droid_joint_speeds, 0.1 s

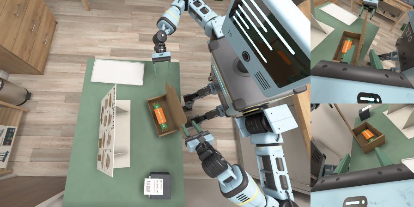R joints 99 80 -87 127 -38 36 -62, 395 -179 992, 12 91 -39, 97 -20 -17, 75. L joints 126 79 -89 132 -45 50 -44, 371 171 1092, 6 -84 -54, -100 -7 0, 44. Torso joints 416. Base. Camera 586 209 1770, -12 -26 -96, -97 25 5

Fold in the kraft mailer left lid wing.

[-0.35, 0.01, 0.12, 0.10, 0.68, 0.08, -1.21, 0.35, 0.33, -0.53, -0.26, 0.09, -0.32, -0.45, 0.59, 0.60, -0.014, 0.000, 0.000, 0.00]
